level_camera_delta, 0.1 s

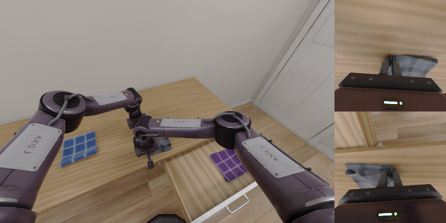R -102 645 329, -4 96 28, -92 7 -39, 15. L -160 647 464, 10 99 -7, 92 -7 39, 10. Base. Head 0 45. Camera 1483, 0 71 70, 100 0 0

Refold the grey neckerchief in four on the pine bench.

R503501502500500500494 L503499501500500500497 B500500500 E500500
